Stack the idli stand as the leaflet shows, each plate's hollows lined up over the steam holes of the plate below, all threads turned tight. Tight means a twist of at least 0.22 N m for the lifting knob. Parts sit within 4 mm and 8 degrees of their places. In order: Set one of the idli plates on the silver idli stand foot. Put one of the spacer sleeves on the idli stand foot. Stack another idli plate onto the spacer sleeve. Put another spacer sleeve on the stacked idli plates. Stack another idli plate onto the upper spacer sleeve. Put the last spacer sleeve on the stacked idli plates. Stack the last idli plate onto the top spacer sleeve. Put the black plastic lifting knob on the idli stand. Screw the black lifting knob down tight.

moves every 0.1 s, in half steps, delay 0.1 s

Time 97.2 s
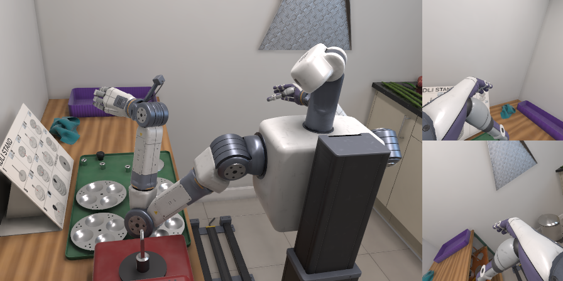C529 R568636606412535532534499594096t515488623i521606624m504606625r487607622l472604602e659679557 L431622537478545586592540502096t515512623i521394624m504394625r487393622l472396602e461691476

hold
R500496500 L500498500
R500490500e500490500 L500490500e500490500
R500480500e500480498 L500480500e500480500
R500470500e502470498 L500470500e502470498
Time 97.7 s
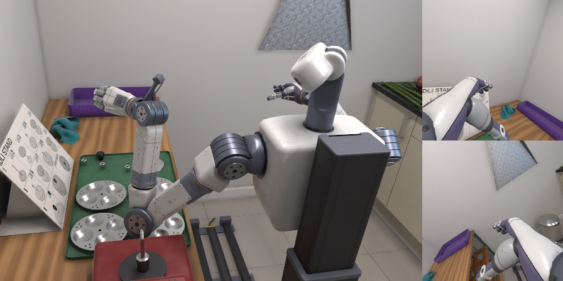C529 R568634606412535532534499594096t515488623i521606624m504606625r487607622l472604602e658679557 L431620538478545586592540502096t515512623i521394624m504394625r487393622l472396602e461691476

R500462500e500462500 L500462500e500462500
R500452500e497454504 L500452500e495452503
R500444500e495450507 L500444500e489444504
R500450500e497452504 L500450500e494450501
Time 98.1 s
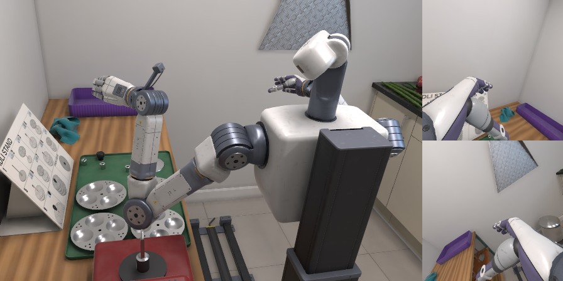C529 R568624606412535533534498594096t515488623i521606624m504606625r487607622l472604602e658668558 L431610538478545586592540502096t515512623i521394624m504394625r487393622l472396602e460679476

R500458500e500458500 L500458500e500458500
R500460500e500460498 L500460500e502460500
R500456500e500458500 L500456500e500456500
R500456500e500456500 L500456500e500456500
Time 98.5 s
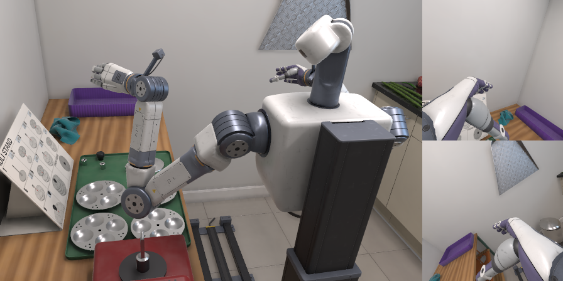C529 R568614606412535533534498594096t515488623i521606624m504606625r487607622l472604602e658659558 L431601537478545586592540502096t515512623i521394624m504394625r487393622l472396602e460670476

R500458500e502458498 L500458500e502458500
R500458500e502458498 L500458500e502458500
R500456500e500456500 L500456500e500456500
R500458500e500456500 L500456500e500458500
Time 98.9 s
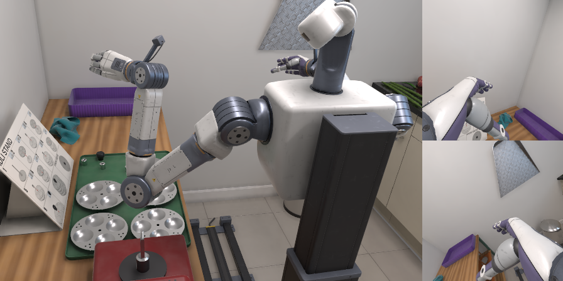C529 R568606606412535532534498594096t515488623i521606624m504606625r487607622l472604602e658652558 L431593537478545586592540502096t515512623i521394624m504394625r487393622l472396602e460663476

R500458500e500458500 L500458500e500458500
R500460500e500460498 L500460500e502460498
R500456500e500456500 L500458500e500458498
R500458498e500458500 L500458500e500458500
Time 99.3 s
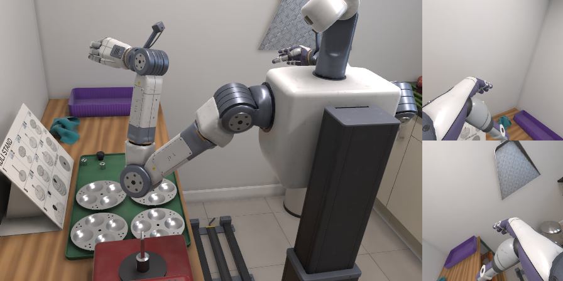C529 R568598606412535532534499594096t515488623i521606624m504606625r487607622l472604602e658643558 L431584538478545586592540502096t515512623i521394624m504394625r487393622l472396602e460654476

R500458500e500458500 L500456500e500456502
R500456500e500456500 L500456500e500456502
R500458500e500456500 L500458500e502458498
R500458500e500458500 L500458500e500458498
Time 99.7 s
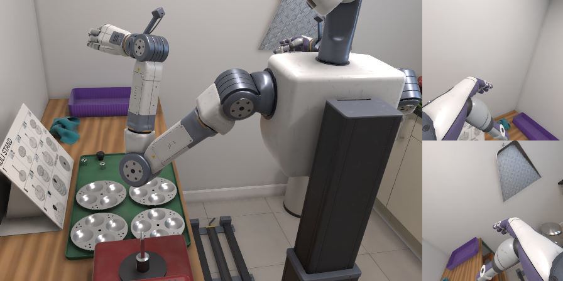C529 R568588606412535533534499594096t515488623i521606624m504606625r487607622l472604602e658634558 L431575537478545586592540502096t515512623i521394624m504394625r487393622l472396602e460645477

R500458500e500458500 L500458500e500458500
R500456500e500456500 L500456500e500458500
R500462500e503458496 L500462500e506462499
R500470500e505464493 L500470500e513468496
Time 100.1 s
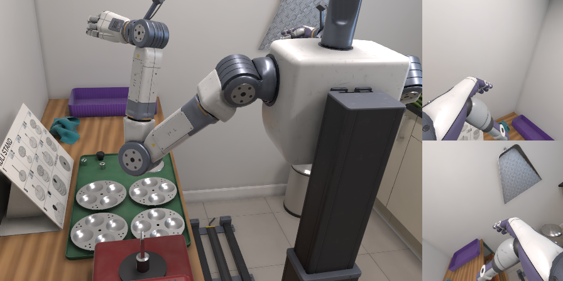C529 R568580606412535532534499594096t515488623i521606624m504606625r487607622l472604602e658625558 L431566537478545586592540502096t515512623i521394624m504394625r487393622l472396602e460636476

R500480500e505474493 L502480500e511480496
R500490500 L502488500
R500496500 L500496500
hold
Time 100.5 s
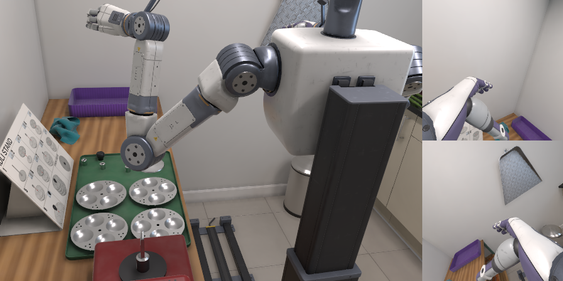C529 R568576606412535533534499594096t515488623i521606624m504606625r487607622l472604602e659620557 L432562537478545586591540502096t515512623i521394624m504394625r487393622l472396602e462632476

hold
hold
hold
B501500502
B503500507
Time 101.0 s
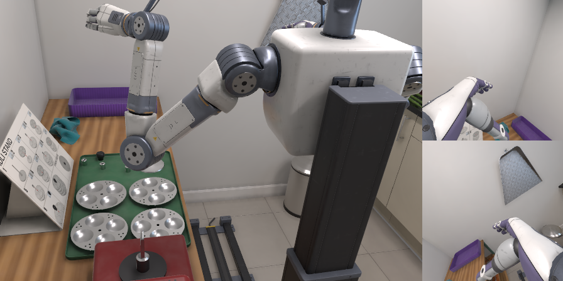C529 R568576606412535532534499594096t515488623i521606624m504606625r487607622l472604602e659620557 L431562537478545586592540502096t515512623i521394624m504394625r487393622l472396602e461632476

B505500515
B508500522
B511500529
B514499536
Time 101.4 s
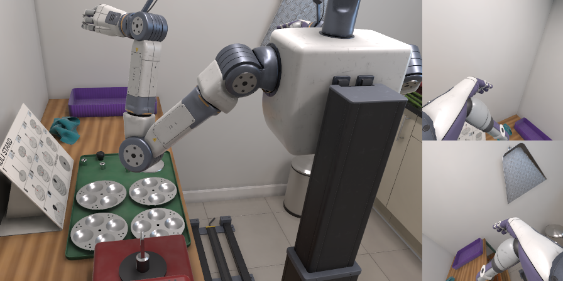C529 R560576608411535528530498596096t515488623i521606624m504606625r487607622l472604602e652620565 L428562533474545585591540507096t515512623i521394624m504394625r487393622l472396602e460632472

B517499542
B520498549
B523497554
R500500502 B526496560
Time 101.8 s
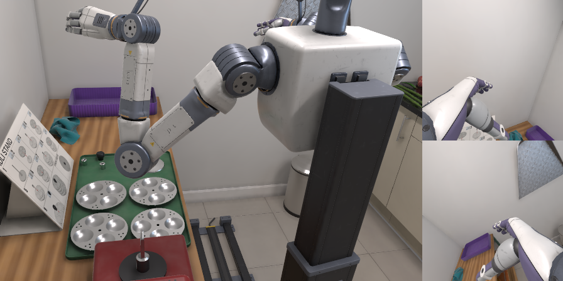C529 R544576611408535518519498598096t515488623i521606624m504606625r487607622l472604602e641620577 L420562522465545582590540516096t515512623i521394624m504394625r487393622l472396602e459632466

B529494564
B531492569
B534490574
B536487578
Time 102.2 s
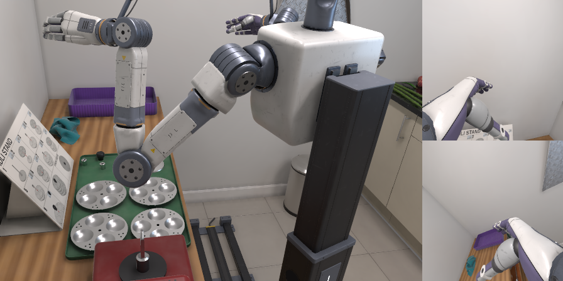C529 R512576615406535498498498600096t515488623i521606624m504606625r487607622l472604602e611619605 L410562501448545573584540535096t515512623i521394624m504394625r487393622l472396602e461632453

B536484580
B537481583
B538479585
B538475587
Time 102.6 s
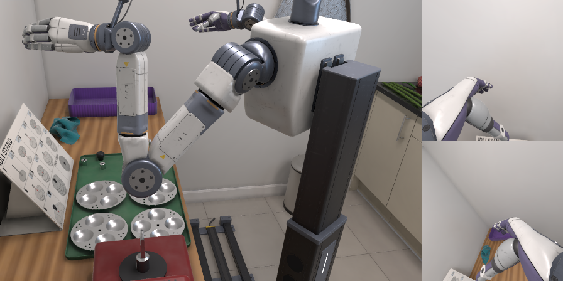C529 R484576614409535479477499597096t515488623i521606624m504606625r487607622l472604602e587619623 L408562482434545560576540552096t515512623i521394624m504394625r487393622l472396602e466632446

B536472587
B535470587
B532469586
B530467586
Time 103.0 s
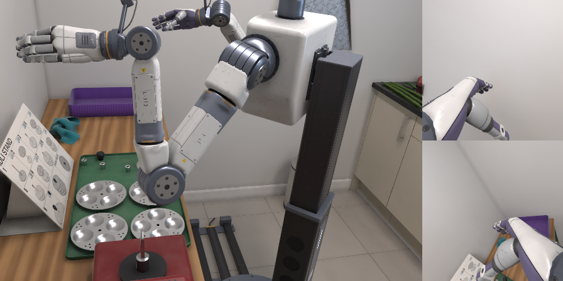C529 R454576607417535457453499588096t515488623i521606624m504606625r487607622l472604602e551619642 L414562460421545542560540569096t515512623i521394624m504394625r487393622l472396602e479632441

B527466584
B523466581
B520466579
B517467576
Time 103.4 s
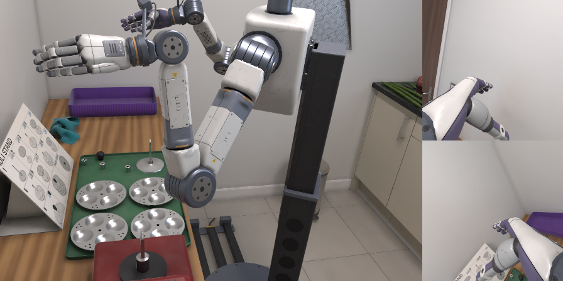C529 R432576595430536438433499574096t515488623i521606624m504606625r487607622l472604602e518619652 L429562442413545521541540582096t515512623i521394624m504394625r487393622l472396602e498632440

B514469572
B512471568
B509473562
B507475558
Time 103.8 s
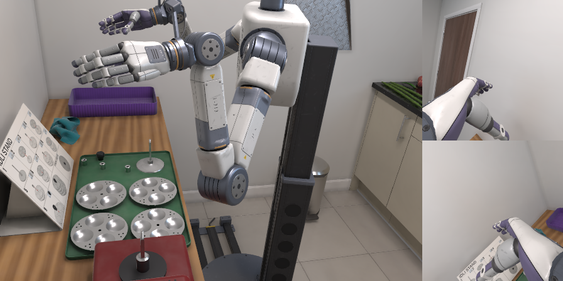C529 R420576580445535424419499558096t515488623i521606624m504606625r487607622l472604602e491619654 L450562431411545502522540589096t515512623i521394624m504394625r487393622l472396602e517632442

B505478552
B503481545
B502484539
B502487533
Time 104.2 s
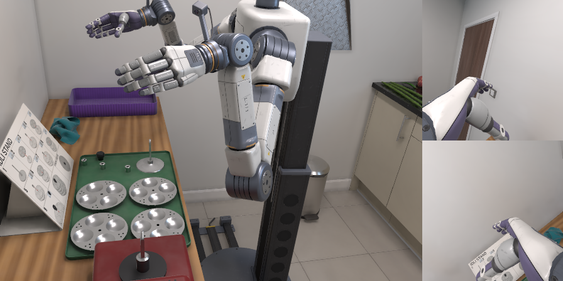C529 R415576568458535417411499545096t515488623i521606624m504606625r487607622l472604602e474619652 L468562425412545488508540591096t515512623i521394624m504394625r487393622l472396602e533632447

B501490526
B500493519
B500496512
hold
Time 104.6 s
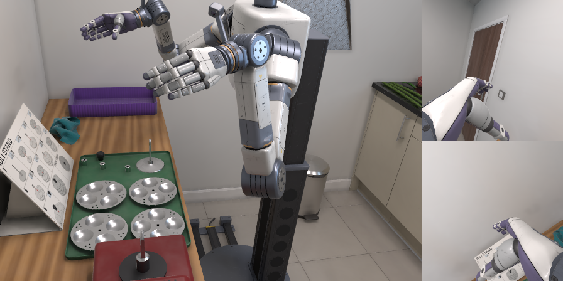C529 R414576561465535413407499537096t515488623i521606624m504606625r487607622l472604602e466619650 L478562422413545481501540592096t515512623i521394624m504394625r487393622l472396602e541632450

hold
hold
hold
hold
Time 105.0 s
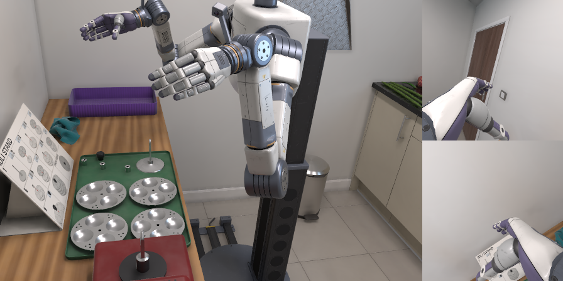C529 R414576559465535413407498536096t515488623i521606624m504606625r487607622l472604602e465619649 L479562422413545480500540592096t515512623i521394624m504394625r487393622l472396602e542632450

hold
hold
Li499500500m500507500r500502500
Li497500500m500533494r500520501l501508504
Li495500500m501556473r501552487l503537506
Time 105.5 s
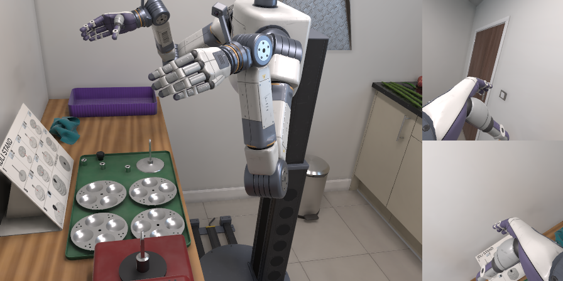C529 R414576560465535413407498536096t515488623i521606624m504606625r487607622l472604602e465619649 L480562422413545480500540592096t515512623i521394624m504395625r487393622l472396602e542632450

Li495500500m502552456r502563458l507561486
Lm501530459r502544447l507556458
Lm501509477r502517459l505529452
Lm501502492r501502485l501505470
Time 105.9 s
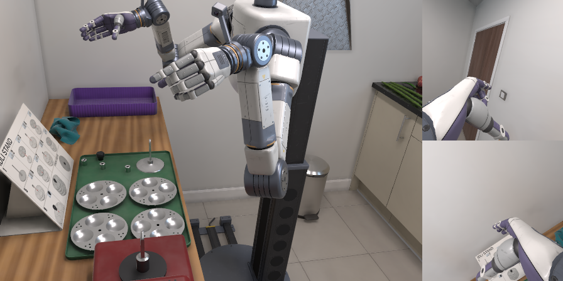C529 R414576560465535413407499536096t515488623i521606624m504606625r487607622l472604602e465619649 L479562422413545480500540592072t515512623i516395624m505455586r489459586l478456591e542632450

Lm501501495r500500498l500499492
Lm500500496r500500498l501500498
L498500500l500500498
L491500503498502500500l500500498
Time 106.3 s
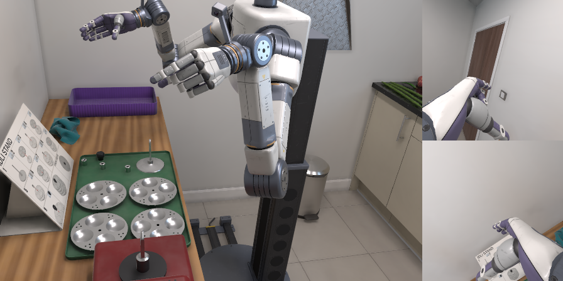C529 R414576560465535413407499536096t515488623i521606624m504606625r487607622l472604602e465619649 L479562422413545480500540592072t515512623i515395624m506457576r490460570l479461562e542632450

L480502509496506497500r500500498
L467504515494510497500e505494497
L452504521493512495500e507492491
L439510529493516493500e508490489
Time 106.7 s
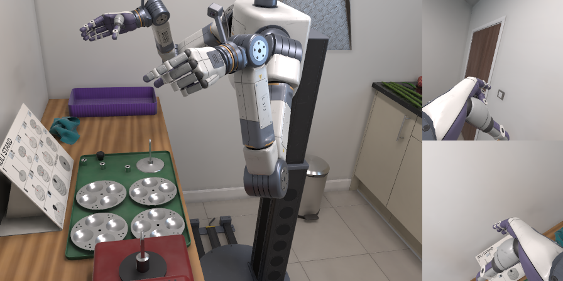C529 R414576560465535413407498536096t515488623i521606624m504606625r487607622l472604602e465619649 L476562424413546482504542590072t515512623i515395624m506456575r490460567l479461560e542631450

L427516540491520493500e508494489
L420526549489524492500e509492491
L412538560489528490500e510490489
L409550569490532488500e512488488
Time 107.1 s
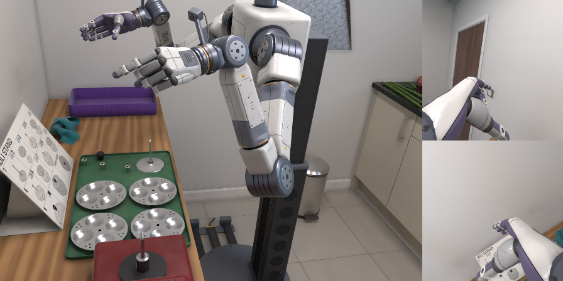C529 R414576560465535413407499536096t515488623i521606624m504606625r487607622l472604602e465619649 L459567434414550493521548585072t515512623i515395624m506456575r490460567l479461560e544628447

L409566579490534486500e512486486
L414582588492536485500e514486486
L421598595494538483500e514486486
L432614601497540481500e516484486
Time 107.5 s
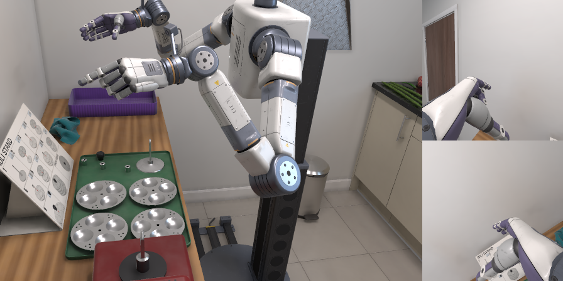C529 R414576560465535413407498536096t515488623i521606624m504606625r487607622l472604602e465620649 L443579449419558507542551575072t515512623i515395624m506456575r490460567l479461560e546626444

L448628605499540480500e518484487
L468640608501540480500e520482487
L486648605503538478500e520482485
L507652602506536477500e518480485
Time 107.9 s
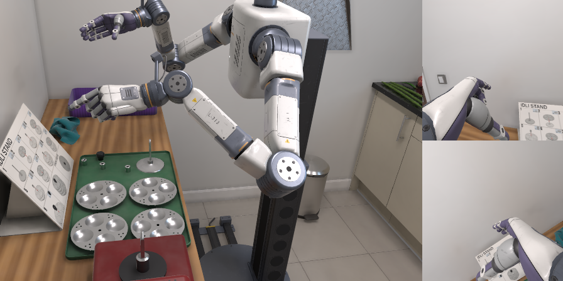C529 R414576560465535413407499536096t515488623i521606624m504606625r487607622l472604602e465619649 L432606471433569527568544559072t515512623i515395624m506456575r490460567l479461560e549623442

L524652595508534475500e518480487
L542648587508532475500e516480486
L555638579510530475500e516480486
L566630571510526475500e514480488
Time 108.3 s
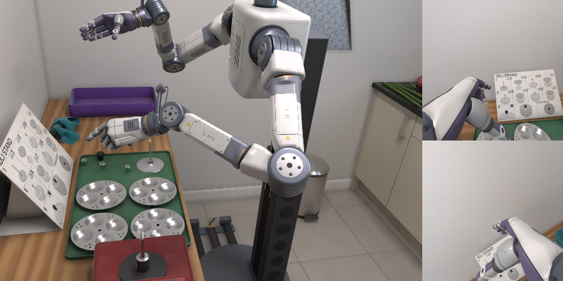C529 R414576560465535413407499536096t515488623i521606624m504606625r487607622l472604602e465620649 L439641494457578546588526539072t515512623i515395624m506456575r490460567l479461560e553619439

L570612559509522477500e514482490
L572596547509518479500e512484490
L569582541509516481500e509486491
L560566529506514485500e507488493
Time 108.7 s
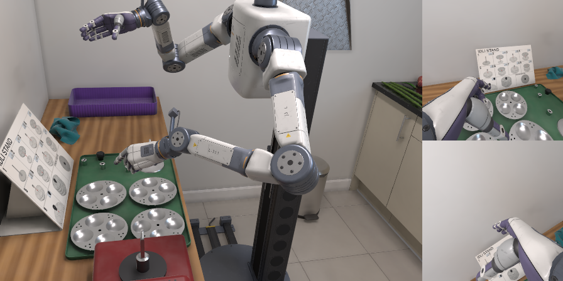C529 R414576560465535413407499536096t515488623i521606624m504606625r487607622l472604602e465619649 L453662505475580555595511528072t515512623i515395624m506456575r490460567l479461560e555616437

L549550524506510487500e505490495
L536534516505506491500e503492496
L519518507503504494500
L508508503
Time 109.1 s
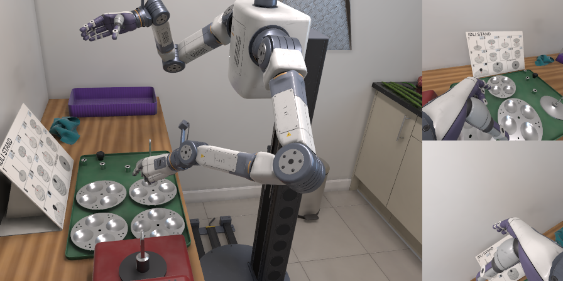C529 R414576560465535413407499536096t515488623i521606624m504606625r487607622l472604602e465619649 L464673511487579560598501521072t515512623i515395624m506456575r490460567l479461560e557614436

hold
L500500500
hold
hold
Ri499500500m500495500r500499500
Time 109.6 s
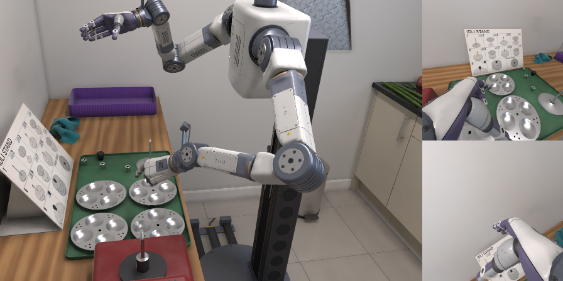C529 R414576560465535413407499536096t515488623i521606624m504606625r487607622l472604602e465619649 L465674511488579560598500520072t515512623i515395624m506456575r490460567l479461560e557614436

Ri497500500m500471496r500482501l500495503
Ri495500500m501446477r501452490l503467506
Ri495500500m502446460r502437461l507440489
Rm502467454r502454449l507441461
